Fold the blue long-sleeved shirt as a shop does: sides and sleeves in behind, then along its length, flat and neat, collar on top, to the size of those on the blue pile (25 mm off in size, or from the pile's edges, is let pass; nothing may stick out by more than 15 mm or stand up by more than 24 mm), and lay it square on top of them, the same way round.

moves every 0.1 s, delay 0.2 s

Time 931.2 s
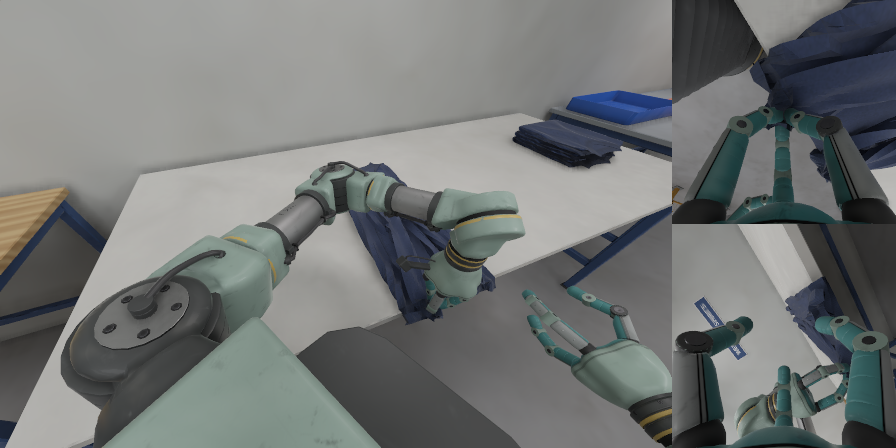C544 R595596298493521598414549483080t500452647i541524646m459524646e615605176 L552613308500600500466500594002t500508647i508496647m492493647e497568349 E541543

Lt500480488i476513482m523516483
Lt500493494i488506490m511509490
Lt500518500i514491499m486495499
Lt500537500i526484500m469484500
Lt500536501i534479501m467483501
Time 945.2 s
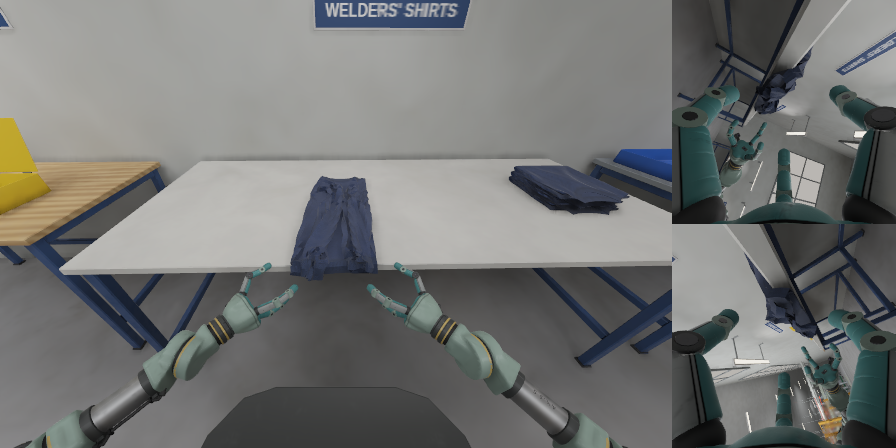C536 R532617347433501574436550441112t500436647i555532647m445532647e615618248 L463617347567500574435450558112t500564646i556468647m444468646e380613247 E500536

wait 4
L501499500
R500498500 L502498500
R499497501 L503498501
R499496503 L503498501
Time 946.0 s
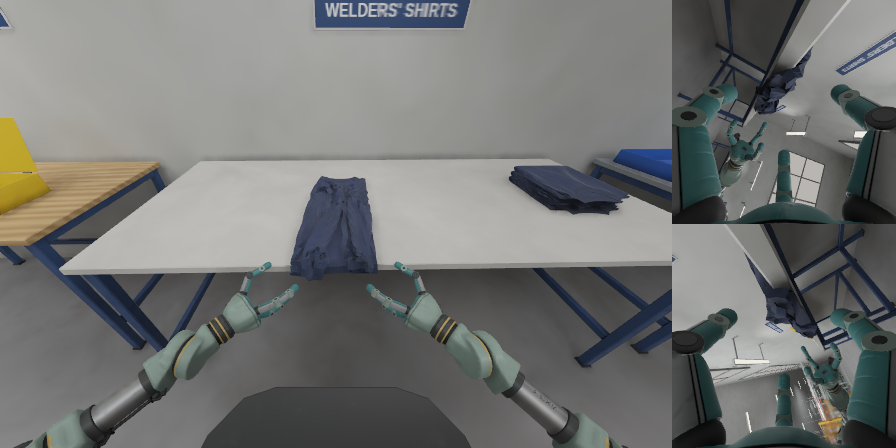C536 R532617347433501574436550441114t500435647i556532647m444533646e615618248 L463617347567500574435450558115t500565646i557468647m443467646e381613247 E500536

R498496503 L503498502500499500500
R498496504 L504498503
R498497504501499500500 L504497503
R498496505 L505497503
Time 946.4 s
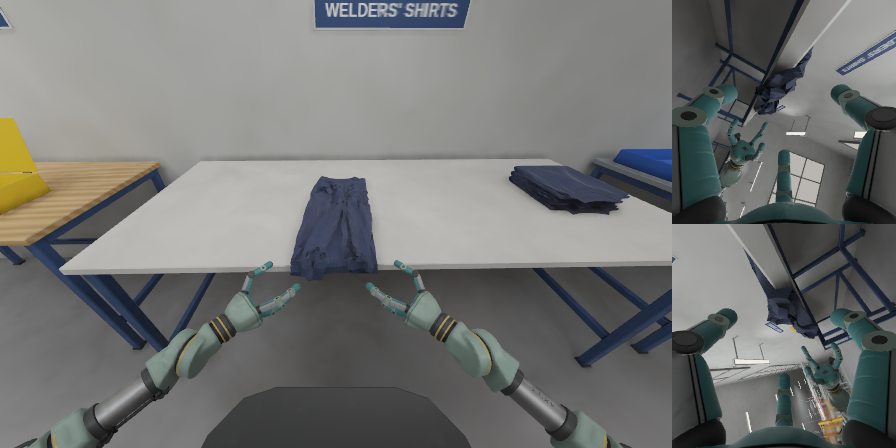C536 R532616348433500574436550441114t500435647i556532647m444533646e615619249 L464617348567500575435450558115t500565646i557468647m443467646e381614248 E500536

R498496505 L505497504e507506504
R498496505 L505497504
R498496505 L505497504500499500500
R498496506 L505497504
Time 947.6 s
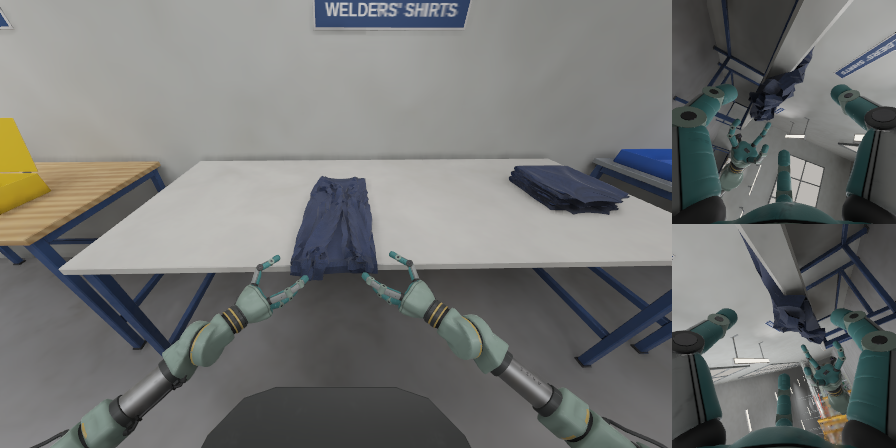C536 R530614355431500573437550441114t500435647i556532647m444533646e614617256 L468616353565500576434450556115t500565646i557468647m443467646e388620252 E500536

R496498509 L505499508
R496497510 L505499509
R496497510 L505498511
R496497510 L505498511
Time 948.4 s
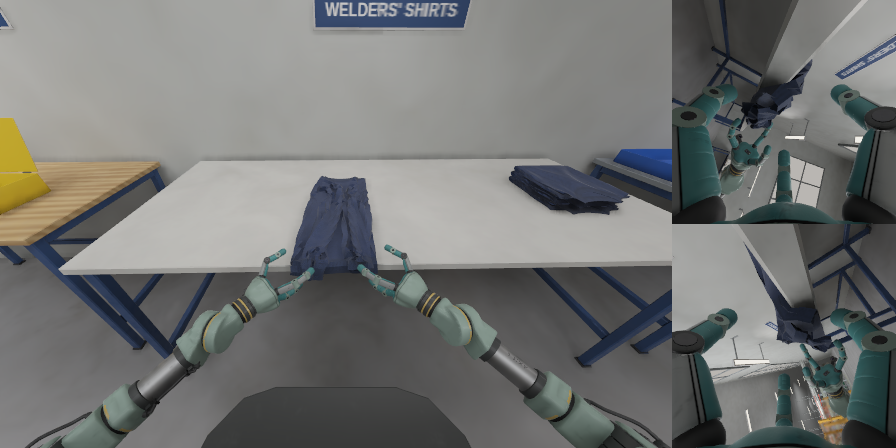C536 R527613361431500573437550441114t500435647i556532647m444533646e611617263 L471615360565500576434450556115t500565646i557468647m443467646e392621258 E500536

R497498508 L504499510
R497497507 L503498509
R498498506 L502498507
R498498505 L502498505
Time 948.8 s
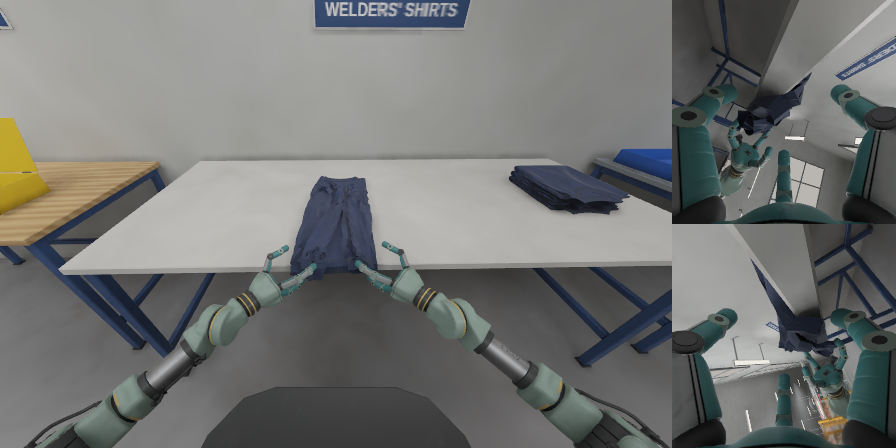C536 R526613364431500573437550441114t500435647i556532647m444533646e610616266 L473615363565500576434450556115t500565646i557468647m443467646e393620262 E500536

R498498503 L502497503
R499497501 L501496502
L500495500
R500497499 L500493499
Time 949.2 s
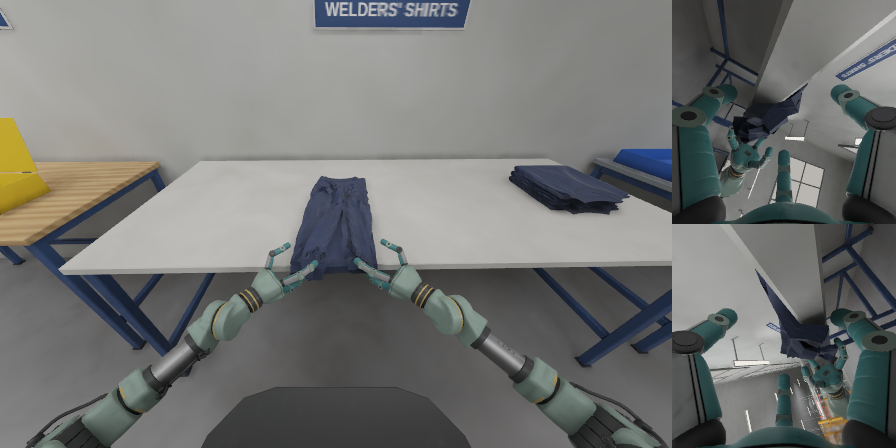C536 R525612366431500573437550441114t500435647i556532647m444533646e609615268 L473615366565500576434450556115t500565646i557468647m443467646e394620264 E500536

R499497499 L500492498
R499497498 L500492498
L500493497
R500497497 L500494496
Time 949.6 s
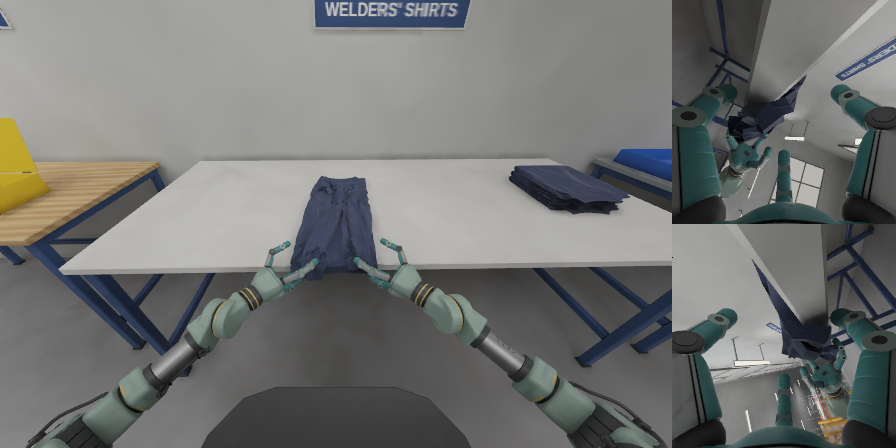C536 R525612367431500573437550441114t500435647i556532647m444533646e609615268 L474614366565500576434450556115t500565646i557468647m443467646e394620264 E500536

R500497496 L500495494
R500496495 L500496494
R500496495 L501496494
R500495496 L501496495
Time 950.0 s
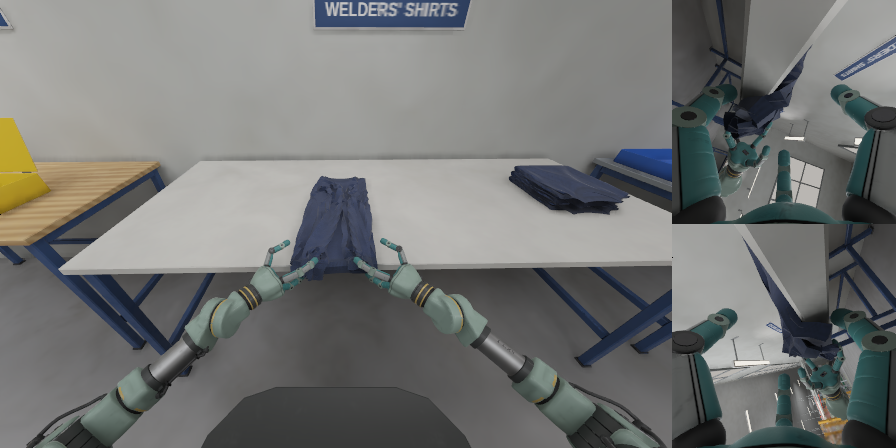C536 R525612366431500573437550441114t500435647i556533647m444533646e609616268 L473612365565500576434450556115t500565646i557468647m443467646e395620263 E500536

R500495496 L500495495
R500495497 L500495496
R500494497 L500494497
R500494498 L500495498
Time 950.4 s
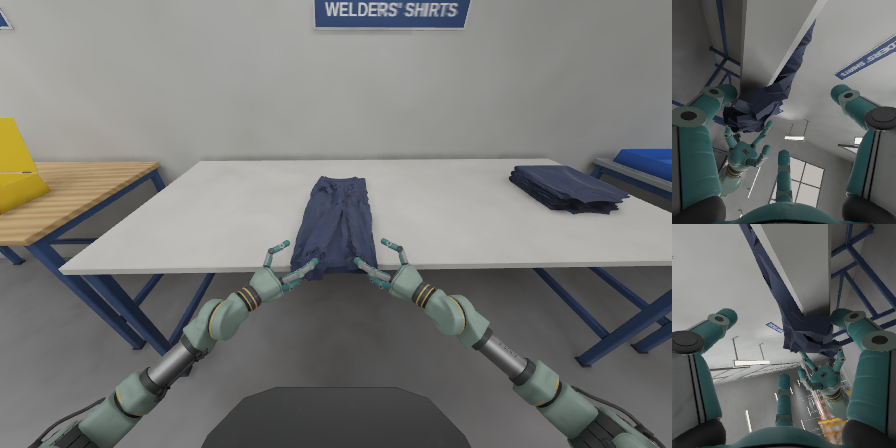C536 R525611365431500573437550441114t500435647i556533647m444533646e609617267 L474611364565500576434450556115t500565646i557468647m443467646e395621262 E500536

R500494498 L500495498
R500495498 L500495499
R499495498 L500495499
R499495499
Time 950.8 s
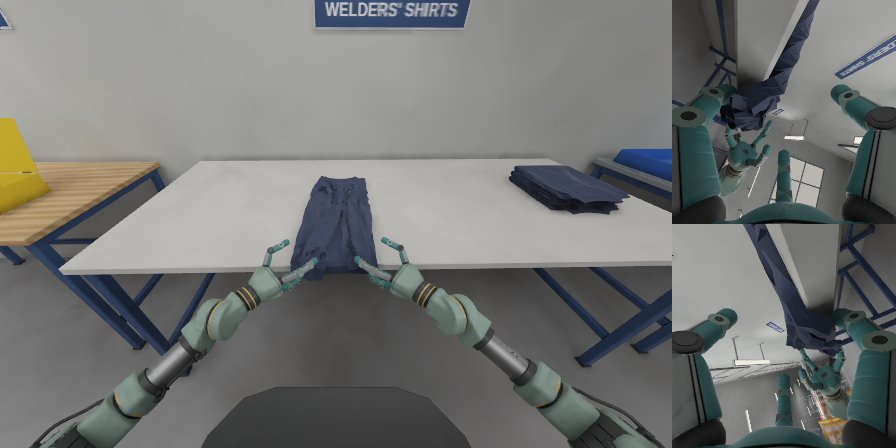C536 R525609365431500573437550441114t500435647i556533647m444533646e609617266 L474610363565500576434450556115t500565646i557468647m443467646e395621262 E500536

R500494499 L500496499
R500495499 L500496499
R500495499e504495504
Re503495504
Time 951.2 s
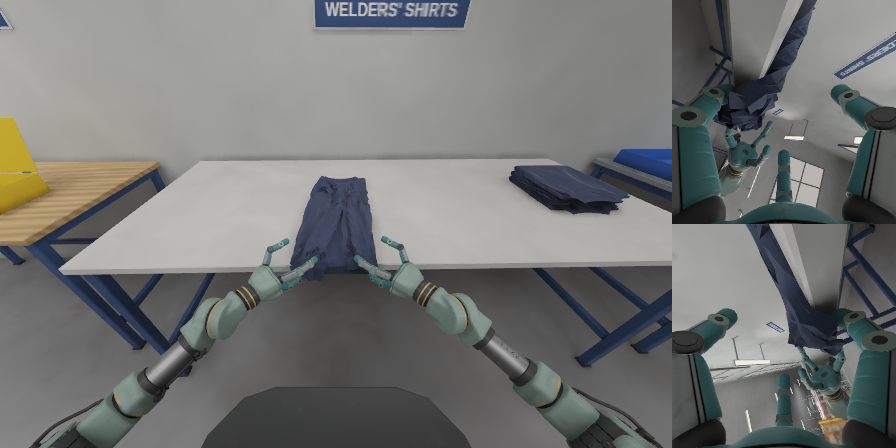C536 R525608364431500573437550441114t500435647i556533647m444533646e608617266 L474609363565500576434450556115t500565646i557468647m443467646e395621262 E500536

R500497499
L500498498
hold
hold
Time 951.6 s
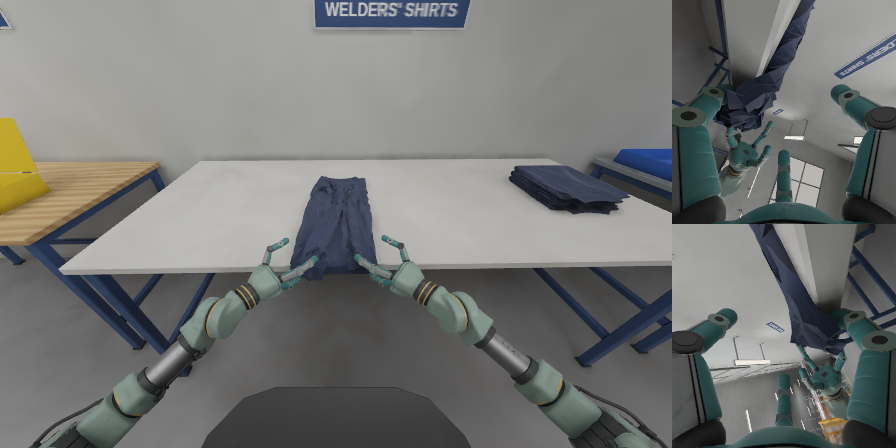C536 R525607364431500573437550441114t500435647i556533647m444533646e609616267 L474608363565500576434450556115t500565646i557468647m443467646e395621262 E500536

L500498499
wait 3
Rt500505500i496498500m504498500 Lt500493500i496502500m504502500
Rt500506500m505497500 Lt500492500m505503500
Ri495497500 Li496502500
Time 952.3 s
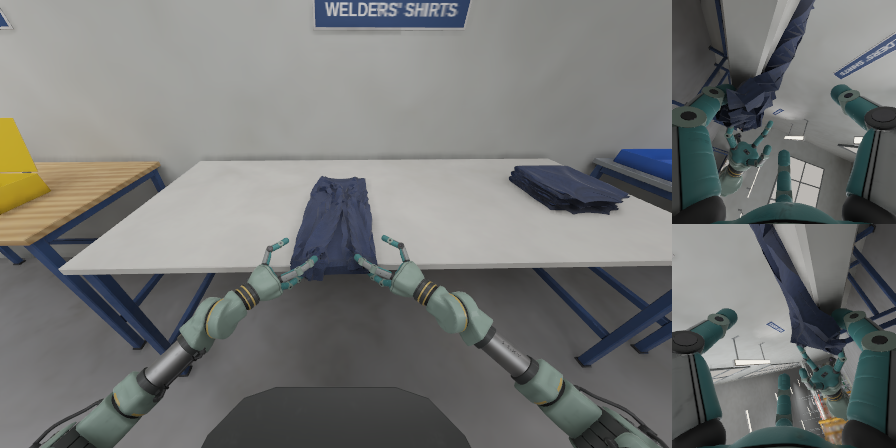C536 R525607364431500573437550441114t500435647i556533647m444533646e609616267 L474608363565500576434450556115t500565646i557468647m443467646e395621262 E500536

Ri495497500m505497500 Lt500499500i496502500m505503500
Ri495497500m505497500 Li496502500m505503500
Rt500501500i495497500m505497500 Lt500500501i496502500m505503500
Rt500502500i495497500m505497500 Lt500498500i496502500m505503500
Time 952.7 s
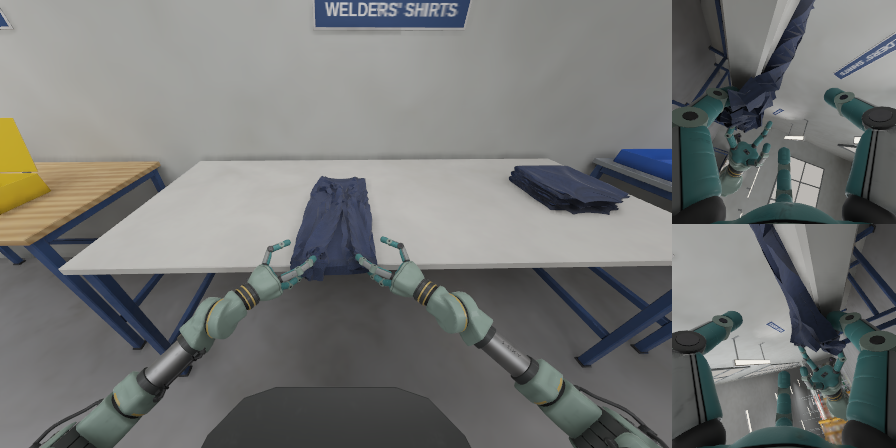C536 R525607364431500573437550441102t500441647i551529646m450529646e609616267 L474608363565500576434450556102t500558646i552470647m449471646e395621262 E500536

Rt500504500i495497500m505497500 Lt500497500i496503500m505503500
Rt500504500i495497500m504497500 Lt500497499i496503500m505503500
Rt500504500i496497500m505497500 Lt500497500i496503500m505502500
Rt500504500i496497500m504497500 Lt500497500i495502500m505502500
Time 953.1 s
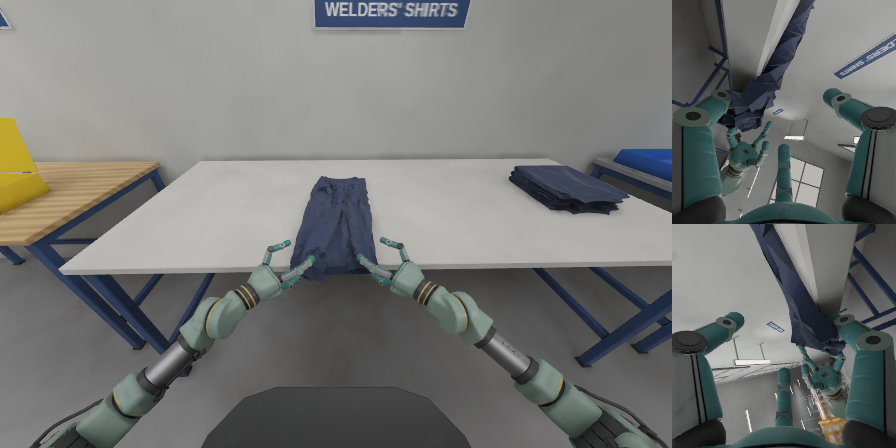C536 R525607364431500573437550441091t500443647i545526646m455526646e609616267 L474608363565500576434450556093t500556647i548473647m455474646e395621262 E500536

Ri496497500m504498500 Lt500497500i495502500m505502500
Rt500504500i495498500m504498500 Lt500496500i496502500m504503500
Rt500505500i495498500m504498500 Lt500495500i496503500m504503500
Rt500505500i496498500m504498500 Lt500495500i496503500m504503500
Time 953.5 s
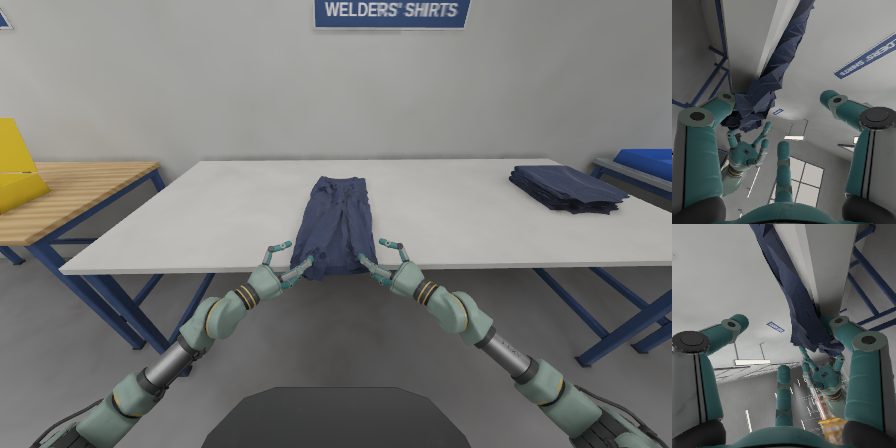C536 R525607364431500573437550441081t500448647i541523646m460523646e609616267 L474608363565500576434450556083t500553646i543475647m460477646e395621262 E500536

Rt500505500i496497500m504498500 Lt500495500i496503500m504502500
Rt500505500i496497500m504498500 Lt500495500i496502500m504502500
Rt500505500i496497500m504497500 Lt500495500i496502500m504502500
Rt500505500i496498500m504497500 Lt500495500i496502500m504502500
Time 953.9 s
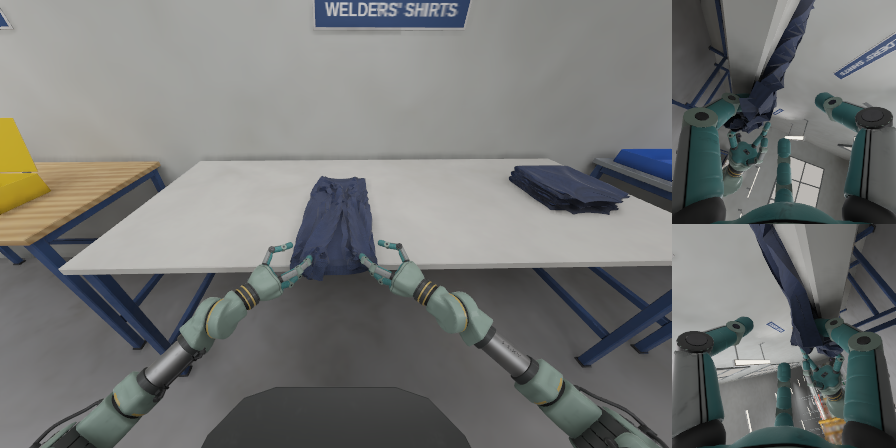C536 R525607364431500573437550441070t500454647i536521647m464521646e609616267 L474608363565500576434450556072t500547646i539478647m465480646e395621262 E500536

Rt500505500i495498500m504497500 Lt500495500i496503500m504502500
Rt500505500i495498500m504498500 Lt500495500i496503500m504502500
Rt500505500i496498500m504498500 Lt500495500i496503500m504502500
Rt500505500i496497500m504498500 Lt500495500i495502500m504502500
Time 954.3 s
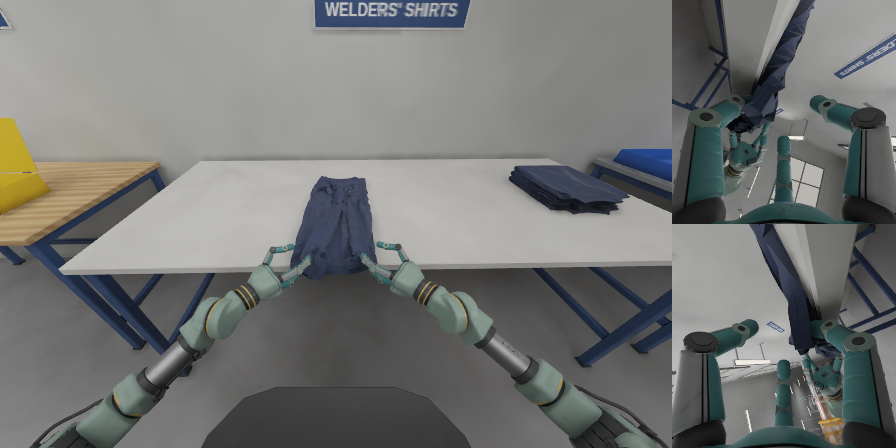C536 R525607364431500573437550441059t500460647i532518647m469518646e609616267 L474608363565500576434450556061t500541647i534480647m469482646e395621262 E500536

Rt500505500i496497500m504498500 Lt500495500i495502500m504502500
Rt500505500i496497500m504498500 Lt500495500i495502500m504502500
Rt500505500i495497500m504498500 Lt500495500i495503500m504503500
Rt500505500i495498500m504498500 Lt500495500i495503500m504503500
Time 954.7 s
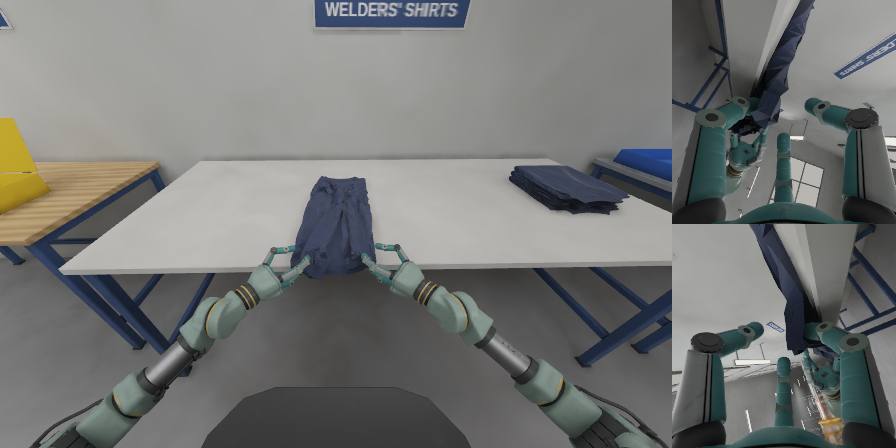C536 R525607364431500573437550441048t500466647i527515647m473515646e609616267 L474608363565500576434450556050t500535646i529483647m473484646e395621262 E500536

Rt500505500i495498500m504498500 Lt500495500i495503500m504503500
Rt500505500i495497500m504498500 Lt500495500i495503500m504502500
Rt500505500i495497500m504498500 Lt500495500i495503500m504502500
Rt500505500i495497500m504498500 Lt500495500i495503500m504502500
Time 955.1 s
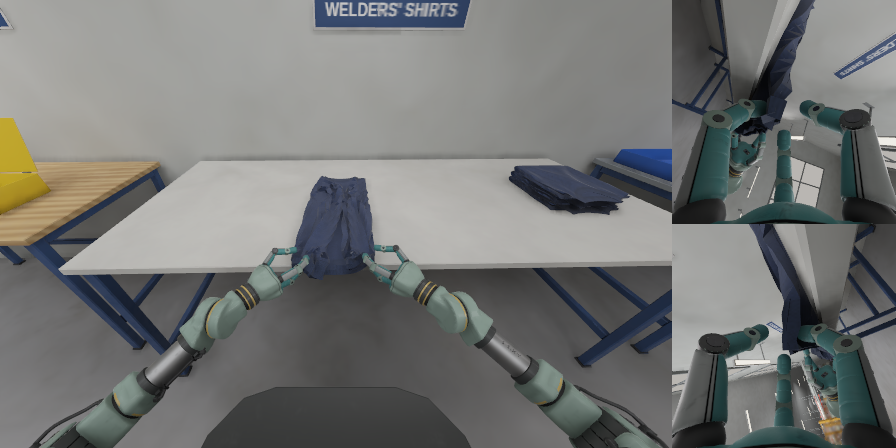C536 R525607364431500573437550441037t500472647i522513647m478513646e609616267 L474608363565500576434450556038t500528646i524486647m478487646e395621262 E500536

Rt500505500i495497500m504497500 Lt500495500i495503500m504502500
Rt500505500i495497500m504497500 Lt500495500i495503499m504502500
Rt500505500i495497500m504497500 Lt500495500i495503499m504502500
Rt500505500i495497499m504498500 Lt500495500i495503500m504502500
